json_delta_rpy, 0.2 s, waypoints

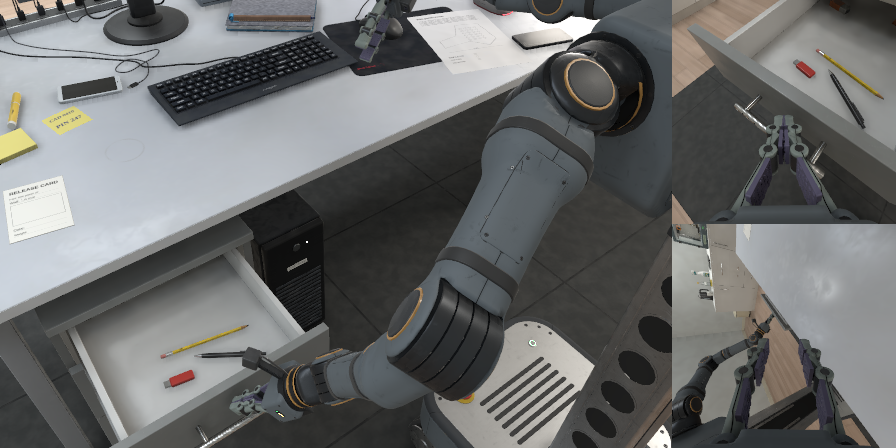R 608 66 396, -31 77 -56, 30 -48 -83, 40. L 253 590 61, 56 46 -69, 63 -77 0, 0. Camera -239 753 974, 58 -42 -70, -59 -81 0

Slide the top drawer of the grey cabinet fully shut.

{"right": {"position": {"x": -0.3, "y": 0.0, "z": 0.0}}, "left": {"position": {"x": 36.0, "y": -0.2, "z": 0.1}, "rotation": {"roll": 0.0, "pitch": 0.0, "yaw": -2.0}}}
